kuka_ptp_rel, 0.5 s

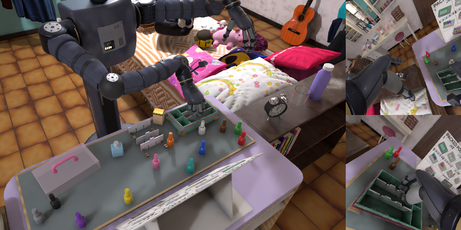R joints 77 -4 -92 84 36 -93 99, 537 127 66, 8 1 -100, 98 -18 8, 10, tips 15 34 125, 23 59 125, 6 59 126, -10 43 56, -22 42 51. L joints 90 57 -55 102 72 -97 38, 553 302 339, 0 0 -100, -100 0 0, 96, tips 15 12 123, 21 -106 124, 4 -106 125, -13 -107 122, -28 -104 102. Torso joints 683. Base. Camera 1075 -532 831, -53 51 -68, 67 74 3

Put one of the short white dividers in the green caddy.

R: PTP_REL {A1 4.02, A2 12.14, A3 4.71, A4 14.20, A5 5.23, A6 -4.52, A7 -2.35}
R: GRIP(11.2)
R: SET_ring({ring_x 0.1, ring_y -2.8, ring_z 6.7})
R: SET_little({little_x 1.1, little_y -2.2, little_z 7.8})
L: PTP_REL {A1 0.05, A2 -0.08, A3 -0.01, A4 -0.08, A5 -0.02, A6 -0.05, A7 -0.02}
